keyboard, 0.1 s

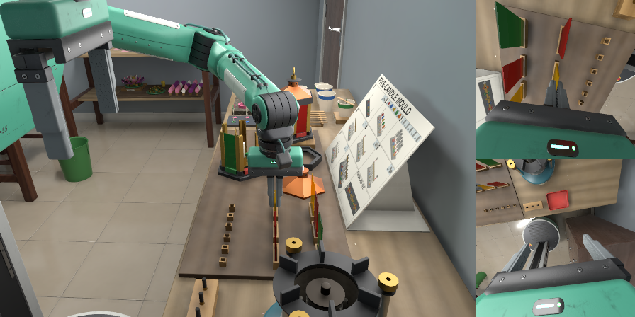R -163 142 375, 0 100 0, -7 0 -100, 110. L 65 467 709, 1 100 -1, -100 1 9, 2. Base. Camera 575, -2 45 89, 100 3 0

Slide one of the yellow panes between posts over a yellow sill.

L> d1 r4 w1 x2
